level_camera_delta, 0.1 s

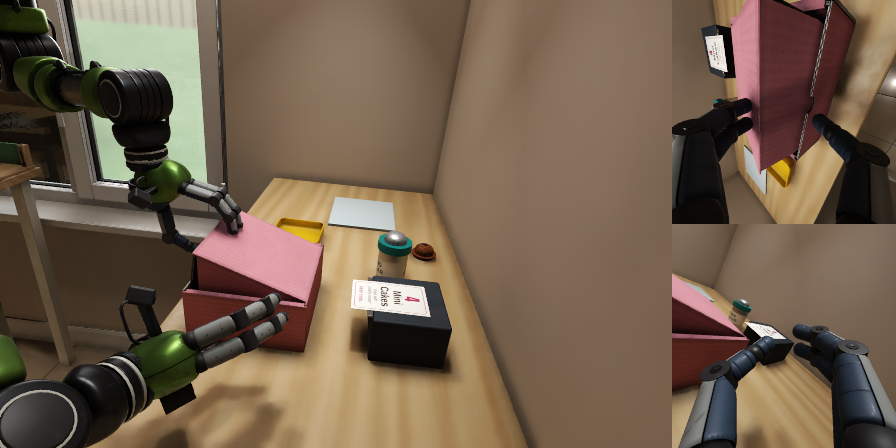R -58 289 369, 80 -17 58, 39 -57 -72, 20, tips 0 -19 146, 12 18 146, -12 18 146. L -175 302 568, 68 73 -7, -72 69 7, 66, tips 0 41 145, 12 -42 146, -12 -42 146. Base. Camera 418, 3 42 91, 100 -8 0

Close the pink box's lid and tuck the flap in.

R552504509477494503501t500500500i500501500m500500500 L493512501501500510502t500500501i500499500m500499500 B500500500
